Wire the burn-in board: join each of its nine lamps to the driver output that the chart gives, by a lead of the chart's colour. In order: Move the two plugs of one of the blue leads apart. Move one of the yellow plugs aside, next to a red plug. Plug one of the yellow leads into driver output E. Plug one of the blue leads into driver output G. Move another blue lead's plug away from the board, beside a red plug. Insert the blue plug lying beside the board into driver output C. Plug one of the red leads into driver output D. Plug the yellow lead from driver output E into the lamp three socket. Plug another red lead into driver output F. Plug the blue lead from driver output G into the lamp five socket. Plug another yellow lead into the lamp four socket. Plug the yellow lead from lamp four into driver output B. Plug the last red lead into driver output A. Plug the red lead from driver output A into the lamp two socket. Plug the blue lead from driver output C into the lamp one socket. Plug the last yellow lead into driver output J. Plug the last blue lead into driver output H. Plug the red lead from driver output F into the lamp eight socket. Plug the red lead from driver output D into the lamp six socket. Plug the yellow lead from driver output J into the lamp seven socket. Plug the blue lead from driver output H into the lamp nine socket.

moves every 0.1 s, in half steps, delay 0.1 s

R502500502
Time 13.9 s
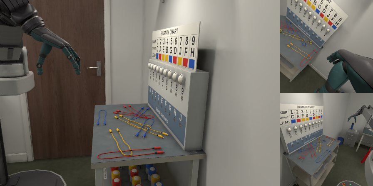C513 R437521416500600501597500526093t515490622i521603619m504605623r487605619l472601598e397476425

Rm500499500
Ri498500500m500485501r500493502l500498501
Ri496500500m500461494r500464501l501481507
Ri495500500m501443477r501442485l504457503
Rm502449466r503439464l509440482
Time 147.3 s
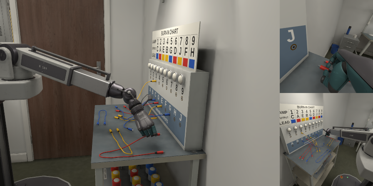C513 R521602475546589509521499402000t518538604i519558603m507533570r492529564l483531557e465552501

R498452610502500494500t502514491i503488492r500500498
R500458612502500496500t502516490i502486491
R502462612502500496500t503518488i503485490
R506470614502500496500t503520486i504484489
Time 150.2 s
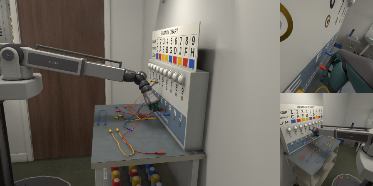C513 R531593531536593509526500404000t519538604i520557603m507532570r492529564l483531557e478543549

R506500500
R506500500
R506500502
Rt502513490i501491495
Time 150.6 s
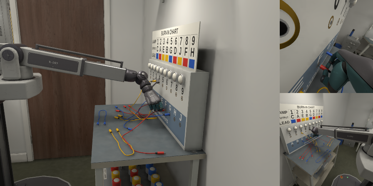C513 R532593532535593509526500404000t519538604i520557603m507532570r492529564l483531557e480543549

Rt503515489i502489494
Rt503517487i503488493
Rt503519485i503486491
R504500500t503522482i504483488
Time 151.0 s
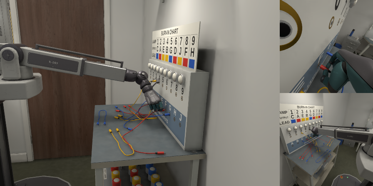C513 R532593532535593509526500404000t519538604i519557603m507532570r492529564l483531557e480543549

R506500502
R508498504t503523481i504482488
R510498504t504523480i504482487
R512500504
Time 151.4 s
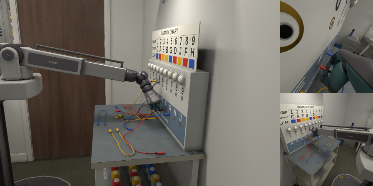C513 R532593532535593509526500403000t519538604i519557604m507532570r492529564l483531557e480543549

R514502504
R516502503
R516502503
R516502503
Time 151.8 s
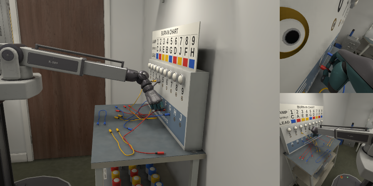C513 R533593532535593509526500403000t518539604i519557604m507532570r492529564l483531557e481543549

R512502504
hold
hold
R506502502t502513491i502490494r500500499
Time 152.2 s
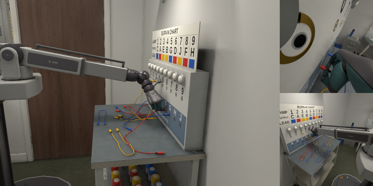C513 R534593532535593509526500403000t518539604i519557604m507532570r492529564l483531557e482543550

R502502500t500501500i501500500r500500499l500500499
Rt500499500i500501500r499500500l499500500
R502504500r499500500l500500501
Rt500499500i499501501r500500501l501500501
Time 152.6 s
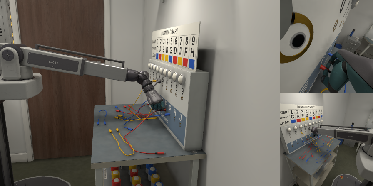C513 R534593532535593509526500404000t518538605i519558604m507532570r492529564l483531556e482542550

Rt500498500i499501501r501500500l501500500
Rt500494500i499505502m500500501l501500501
Rt500491500i499509501m500500503r500500504l500500506
Rt500493501i499509501m500502511r499502510l500499507
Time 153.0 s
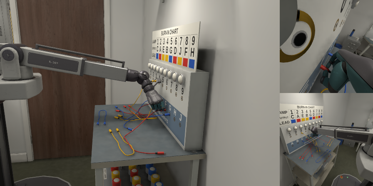C513 R534593532535593509526500404000t518535604i519560605m507532570r493529565l483531557e482543550

R500500500t499497500i499504500m500501507l499500506
R500498500m499503509r499501505l500500506
R492484498500502500500i500498500m499502508r499501504l500502507
R482468495500504500500r500501504
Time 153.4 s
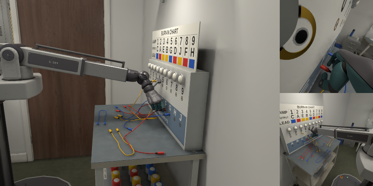C513 R534593533535593509526500404007t518529605i517568605m507534579r492530574l482531564e482543550

R459466485500514498500m500501504
R437476478502528496500m500501502r500500501l500501502
R417500473502544496500
R407522469500558496500m500501501
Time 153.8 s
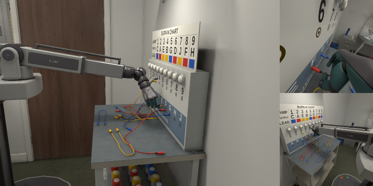C513 R526587530537593506516500401007t517529604i518567605m506536586r492531578l482532570e475538549

R403538467500564496500l500500501
R405546467500564496500
R409554467498562496500
R415556469498560498500
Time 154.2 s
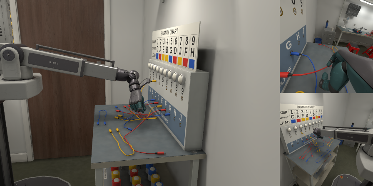C513 R506593522540591490473501404007t517529604i518567605m506536586r491531579l482532570e466543551

R429560474498548498500
R449564482498534500500
R472560489498520502500
R490552494500510502500
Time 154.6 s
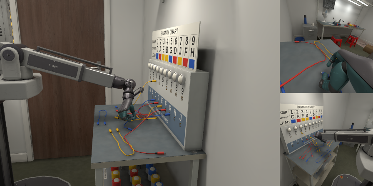C513 R490605516537590475442501418008t517529604i518567605m506536586r491531579l482532570e462554549

R498532498
R500512500
hold
hold
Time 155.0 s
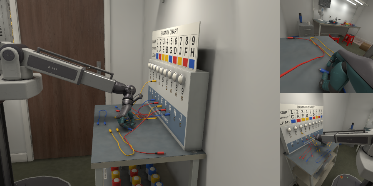C513 R489613516535590473439500421008t517529604i518567605m506536586r491531579l482532570e463561549

hold
R500508498
R496518498t500501500i500499500
R496524500
R500526500
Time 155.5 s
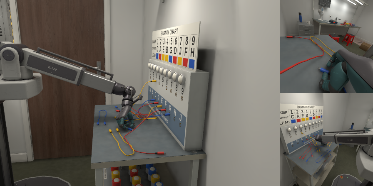C513 R488615516535590473439500421007t517529604i518566605m506536586r491531579l482532570e462562549

R502524500t500501499i500498499r500500499
R502522500t500505498i501494498m500499498r500500497l500500499
R502518500t501514495i502487494m500498496r500499496l501499497
R504514502t501520491i503481490m500498496r500499496l501499496
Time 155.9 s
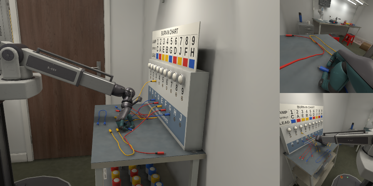C513 R488617515535590473439500421005t519530602i519564603m506536585r491531578l482532569e462564549

R502510498t500520492i503484491m500498496r500499496l502499496
Rt500515495i502490495m500498496r500499496l502500496
R502510496t499510497i500495499m500499496r500499496l502500496
Rt498505498i500500501m500499496r500499496l501499496
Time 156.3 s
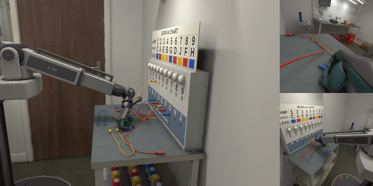C513 R488617516535590473439501421000t520536602i520556600m506533580r492530573l484531564e462564549

R502512496t497500501i499504503m500499496r500499496l500499496
Rt497497501i499504503m500499496r500499496
Rm500500498r500500497l500501501
Rm500501503r500501500l500501504
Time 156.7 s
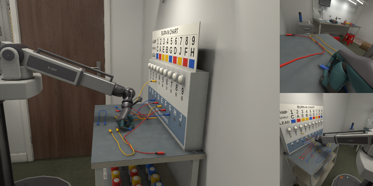C513 R488617516535590473439500421000t520536601i519558602m507532575r492529569l483530559e462565549

Rm500502505r500501503l500501506
Rm500502506r500501504l500501506
Rm500502505r500501504l500501505
Rt498501501i500501501r500500501
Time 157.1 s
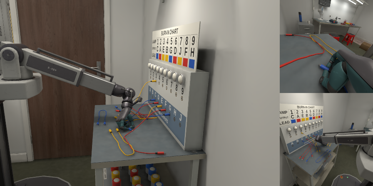C513 R488617516535590473439500421000t520535601i519558601m507534581r492530573l483531565e462565549

Rt498504500i500498500m500500498r500500497l500500499
Rt498506499i500496499m500499496r500499496l501499496
Rm500499496r500499496
Rt498506499i501494499m500499496r500499496l501500496
Rm500499496r500499496l501500496
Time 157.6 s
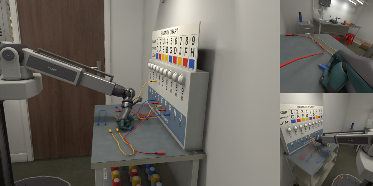C513 R488617516535590473439500421000t520537602i519558602m507534579r492530572l483531563e462565549

Rm500499496r500499496
Ri501494498m500499496r500499496l500500497
R502502498t498506497m500499496r500500496
R502498498t498508496i501492496m500499496
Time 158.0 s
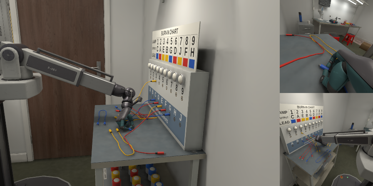C513 R488617516535590473439500421000t520537602i519558602m507533574r492528567l484531558e462565549

R502496496m500500497r499500497
R502486496i502491495
R502474498t500505497i501494497
R500478500t500502498i500497498l501500500
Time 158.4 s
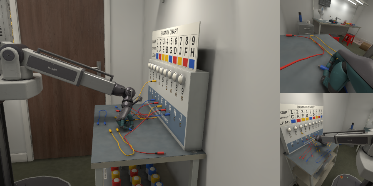C513 R488616516535590473439500421000t518537603i519558603m507533570r492528565l483531557e462563549

Rr500501498
R502500500
Ri501496498
R502500500l500500501
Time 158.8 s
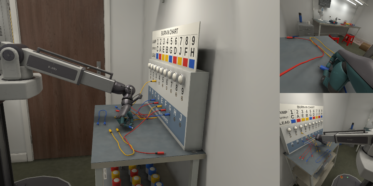C513 R488613516535590473439500421000t518537603i519559603m507533570r492529564l483531556e462561549

R504484502500498500500t501505497i502493497m500500501
R506462508498494498500t501506496i501492496
R517444517498486496500t501508496i501491495m500499500
R527434529496476496500m500500499
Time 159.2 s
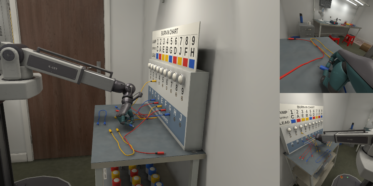C513 R489609516536590473440500420000t519537603i520558603m507533571r492529564l483531556e462557550

R537426541496466494500t501509495i502491495
R546420549496458492500t501512493i502490494
R550418554496456490500t501514492i502489493
R550418554496456490500t502516490i502487492
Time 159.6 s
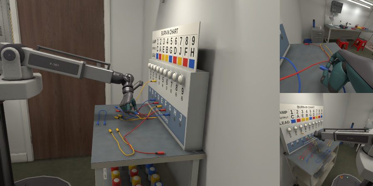C513 R496593525544588481460500408000t519537604i520557603m507532570r492529564l483531557e459545556

R552420554498454490500t502518488i501486490
R554420552500454490500t503519486i502484489
R554422552500456490500i503485489
R556424552500456490500
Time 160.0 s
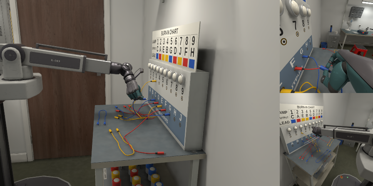C513 R507576537554584495492500400000t518537604i520556603m507533570r492529564l483531556e456532560

R558436546502464490500
R559452536502472490500
R557472526502482494500
R549488516
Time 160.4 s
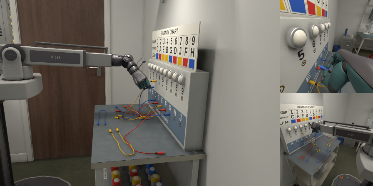C513 R519562547558581510517499402000t518538604i519556603m507533570r492529564l483531556e458522562

R532496507i503486490
R514500502500498498500t502514490i502490494l501500500
Rt502509493i501494497m500500499r500500498l501500499
Rl501500500
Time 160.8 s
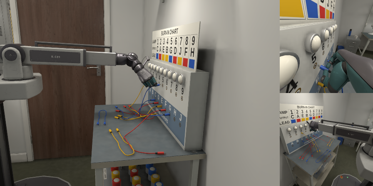C513 R526560550559580512521500402000t519538604i520556603m507533570r492529564l483531556e464521563

R500500498r500500499
hold
hold
R504500500498498508500
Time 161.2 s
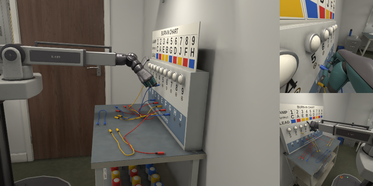C513 R526560550559580513522499402000t520537604i519557603m507532569r492529563l483531556e464521563

R506500500497494518500
R508500500497492522500
R508500498497492522500t500511493m500500501
R508500498495492522500
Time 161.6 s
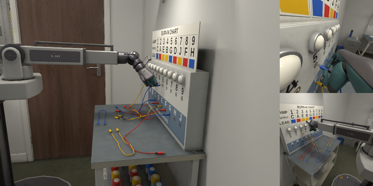C513 R526561550550586513525500403000t520537604i519557603m507532569r492529563l483531556e467519563

R508498500495494522500
R508498500496496514500
R508500500
R506502500
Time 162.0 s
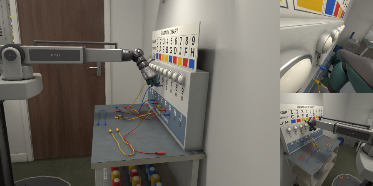C513 R527561550537592512529501404000t519538604i519557603m507532570r492529563l483531556e473515563

R506500500
R506500500
R506500500
R506500500t502512492i502492496l501500501
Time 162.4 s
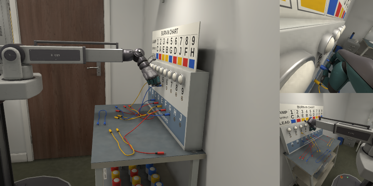C513 R528561550537592512529501404000t519538604i519557603m507532570r492529563l483531556e474515563

Rt502514490i502490494
Rt502515489i502488493
Rt503517487i502486490
Rt503519486i502484489
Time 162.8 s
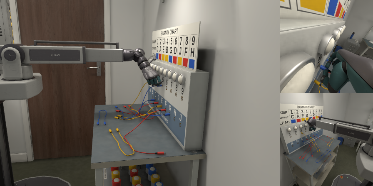C513 R529560550537592512529501404000t519538604i521557603m507532570r492529563l483531556e475515563

Rt503521484i503483488
Ri504484489
Rt504521483i504483488
R506502502t504522482i504483487
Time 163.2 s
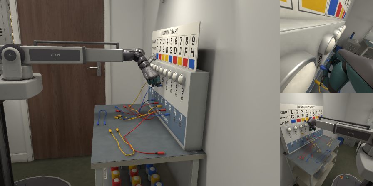C513 R529560550537592512529501404000t518538604i519557603m507532570r492529563l483531556e475515563

R508502504
R510500504
R512500504
R514502504
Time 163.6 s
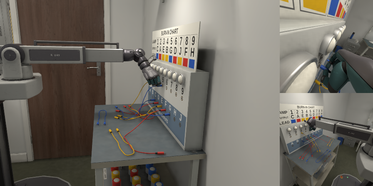C513 R529560550537592512529501404000t519538604i519557603m507532570r492529563l483531556e475515563

R516502503
R516502503
R516504505
R512504504
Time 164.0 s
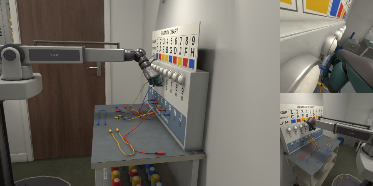C513 R530560550537592512529501404000t518538604i519557603m507532570r492529563l483531556e477515564

hold
hold
R506504502t503517488i503487492l500500501
R502504502t501505497i501496498l500500501
Rt500499500i500501500r501500500l501500500
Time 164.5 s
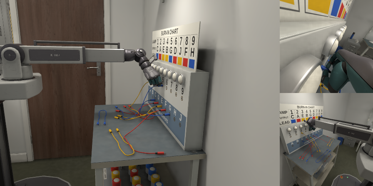C513 R531561551537592512529500404000t518538604i519557603m507532570r492529563l483531556e477515564

R502502502r501500500l501500500
Rt500499500i500501500r499500500
Rt500498500i500501501r499500500
Rt500496500i499503501
Rt500493500i499508502m500500503r500500503l499500504
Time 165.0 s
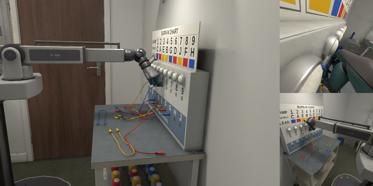C513 R531561551537592512529501404000t518536604i519559603m507532570r492529564l483531556e476515564

Rt499493501i498509502m500500507r499501507l500500505
Rt499496500m499502511r499501505l500501510
R498498498i499501500m499504510r499502509l500500505
R486486494500496500500m500503507l500500506
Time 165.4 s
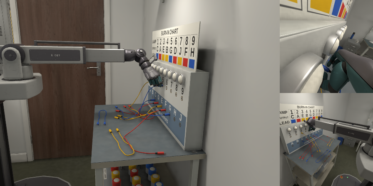C513 R531561551537592512530501404006t518529605i517568605m507533577r492529570l483531561e477515564

R470474489502492500500i500498500m500502506l500500505
R441482482506482500500i500499500r500501503l500502506
R419500477508470500500
R403522477510458500500l500501502
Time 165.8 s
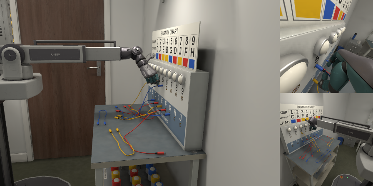C513 R524557549536592516536502407008t517529604i518567606m506536585r491531577l482531568e468512560

R397538477512452502500
R399552481512442504500l500500501
R410558489508432504500
R430558498504426504500
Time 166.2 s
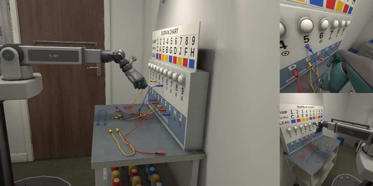C513 R502565546526590534566509425008t517529604i518567605m506536586r491532578l482532570e444518543

R448558506500424504500
R462558513498422502500
R467556519496422500500
R465556521498422496500
